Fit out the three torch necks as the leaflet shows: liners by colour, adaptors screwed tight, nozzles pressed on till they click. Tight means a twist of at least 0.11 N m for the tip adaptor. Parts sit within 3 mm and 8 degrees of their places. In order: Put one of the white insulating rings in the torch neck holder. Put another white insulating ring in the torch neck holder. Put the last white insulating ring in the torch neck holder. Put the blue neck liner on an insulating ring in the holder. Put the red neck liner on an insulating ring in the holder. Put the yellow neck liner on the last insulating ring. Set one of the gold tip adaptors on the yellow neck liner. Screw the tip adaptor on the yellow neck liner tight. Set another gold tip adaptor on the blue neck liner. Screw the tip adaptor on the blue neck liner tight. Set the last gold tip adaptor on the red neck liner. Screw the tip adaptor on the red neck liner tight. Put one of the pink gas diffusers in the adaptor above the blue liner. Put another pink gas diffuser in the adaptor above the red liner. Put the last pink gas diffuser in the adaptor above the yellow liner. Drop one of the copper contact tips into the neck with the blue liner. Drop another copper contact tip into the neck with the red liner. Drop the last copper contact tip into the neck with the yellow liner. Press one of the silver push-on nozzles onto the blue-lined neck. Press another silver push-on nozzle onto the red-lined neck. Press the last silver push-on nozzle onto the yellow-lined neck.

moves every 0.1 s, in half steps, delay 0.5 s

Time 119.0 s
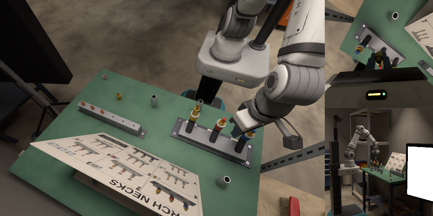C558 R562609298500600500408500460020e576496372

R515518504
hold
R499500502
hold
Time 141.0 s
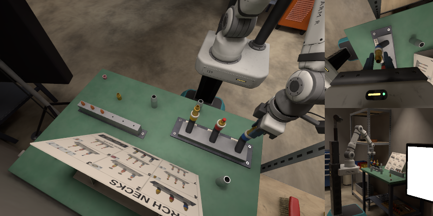C558 R577617301500600501462501407028e580497369

R502500501500386500500
R500500500501392498500
R500500500501430498500
R500498500500472500500
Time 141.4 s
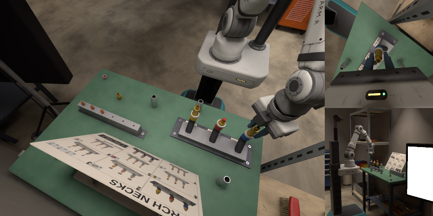C558 R576617302500600501542500409028e580497369

hold
R500500500500500500472
hold
hold
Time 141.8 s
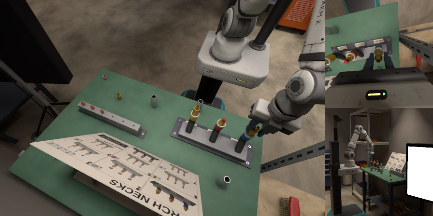C558 R577617302500600501593501464028e580497369

hold
hold
hold
hold
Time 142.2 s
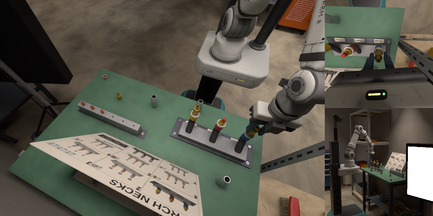C558 R577617302500600501595501469028e580497369

hold
R502498501500542500500
R502498501499582502500
R502498501499604502500
R502498501499606502500
R502498501499606502500
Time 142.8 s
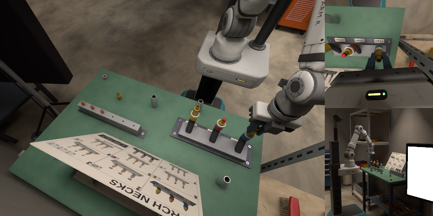C558 R577617302500600501595501469020e580497369

R503498500499606502500
R503498500500606500500
R503498500500606500500
R503498500500606500500
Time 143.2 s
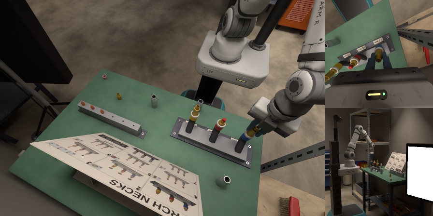C558 R576617302500600500558500418020e580497369

R503498500500606500500
R502498497500606500500
R502498497499606502500
R502498497500606503500
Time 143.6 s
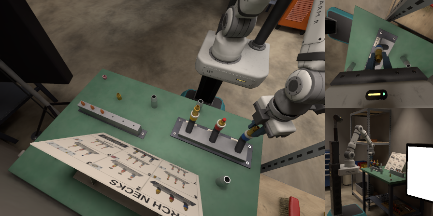C558 R576617302500600500487500401020e580497369

R502498497500606500500
R502498497500606500500
R501498496499606502500
R501498496499606502500
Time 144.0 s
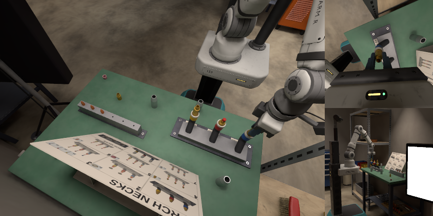C558 R576617302500600500423500436020e580496369

R501498496499602502500
R500498497499578502500
R500498497499554502500
R500498497499542502500
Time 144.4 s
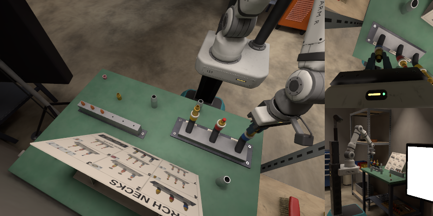C558 R577617302500600501400500505020e580497369

R500498497499540502500
R500498497499538502500
R500498497499536502500
R500498500499528502500
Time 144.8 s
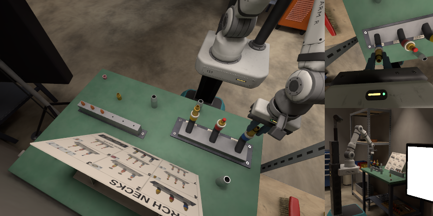C558 R577617302500600501418500558020e580497369

R501498498499520502500
R501498498500514500500
R501498498500514500500
R501498498500514500500
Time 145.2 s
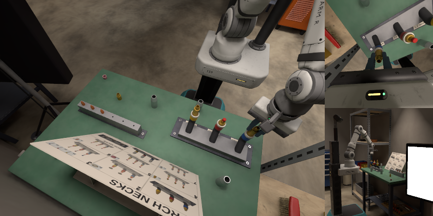C558 R577617302500600500436500577020e580497369

R501498498500512500500
R501498498500512500500
R501498498500514500500
R500500500500496500500
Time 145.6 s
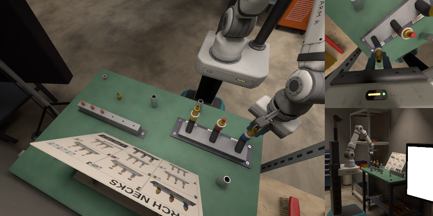C558 R576617302500600500446500584020e580497369

hold
hold
hold
hold
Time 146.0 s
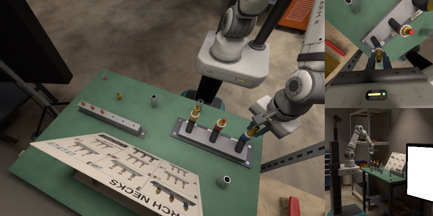C558 R576617302500600500453500588020e580497369

R500500500500498500512
hold
hold
hold
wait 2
